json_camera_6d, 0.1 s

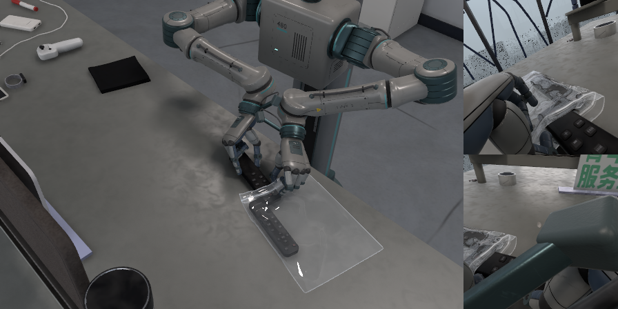R 39 31 1240, 28 93 22, -86 34 -37, 18, tips 18 20 122, 17 73 123, 7 32 70, -8 29 64, -17 31 56. L 113 91 1184, -31 88 36, -23 -44 87, 22, tips 16 -19 106, 17 -77 105, 6 -36 87, -8 -31 78, -18 -32 71. Camera 908, 2 -72 -70
{"right": {"position": [0.039, 0.031, 1.240], "rotation": [0.418, 0.090, -0.904, -0.865, 0.344, -0.366], "gripper": 0.018, "thumb": [0.018, 0.020, 0.122], "index": [0.017, 0.073, 0.123], "middle": [0.007, 0.032, 0.070], "ring": [-0.008, 0.029, 0.064], "little": [-0.017, 0.031, 0.056]}, "left": {"position": [0.113, 0.091, 1.184], "rotation": [-0.923, -0.180, -0.340, -0.235, -0.438, 0.868], "gripper": 0.022, "thumb": [0.016, -0.019, 0.106], "index": [0.017, -0.077, 0.105], "middle": [0.006, -0.036, 0.087], "ring": [-0.008, -0.031, 0.078], "little": [-0.018, -0.032, 0.071]}}

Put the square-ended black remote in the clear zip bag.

{"right": {"position": [0.039, 0.030, 1.240], "rotation": [0.418, 0.089, -0.904, -0.864, 0.344, -0.366], "gripper": 0.002, "thumb": [0.019, 0.056, 0.108], "index": [0.020, 0.036, 0.111], "middle": [0.007, 0.032, 0.070], "ring": [-0.008, 0.028, 0.062], "little": [-0.017, 0.031, 0.056]}, "left": {"position": [0.113, 0.090, 1.184], "rotation": [-0.923, -0.180, -0.340, -0.235, -0.438, 0.868], "gripper": 0.023, "thumb": [0.017, -0.019, 0.106], "index": [0.017, -0.077, 0.105], "middle": [0.006, -0.036, 0.087], "ring": [-0.008, -0.031, 0.077], "little": [-0.018, -0.032, 0.071]}}
